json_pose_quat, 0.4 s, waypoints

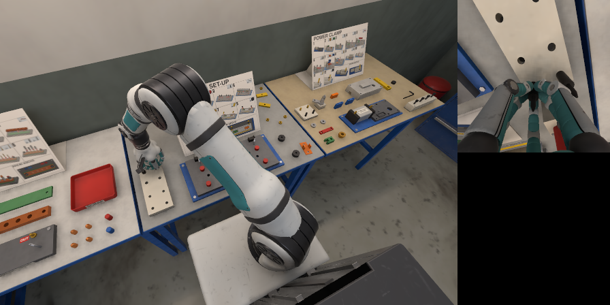R 566 277 55, 0 0 -100, 97 23 0, 15, tips 0 -15 148, 13 -5 148, 9 12 148, -10 13 148, -15 -5 148. Base. Head -23 55. Camera 8 160 825, 52 -23 -82, -40 -92 0
{"arm": {"position": [0.566, 0.277, 0.055], "rotation": [0.001, 0.621, 0.784, -0.002], "gripper": 0.015, "thumb": [0.000, -0.015, 0.148], "index": [0.013, -0.005, 0.148], "middle": [0.009, 0.012, 0.148], "ring": [-0.010, 0.013, 0.148], "little": [-0.015, -0.005, 0.148]}, "base": [0.000, 0.000, 0.000], "head": [-0.409, 0.968]}

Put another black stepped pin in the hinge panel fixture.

{"arm": {"position": [0.565, 0.275, 0.071], "gripper": 0.001, "thumb": [0.000, -0.009, 0.143], "index": [0.003, -0.001, 0.142], "middle": [0.003, 0.003, 0.142], "ring": [-0.003, 0.005, 0.141], "little": [-0.005, -0.002, 0.142]}, "base": [0.000, 0.000, 0.001]}
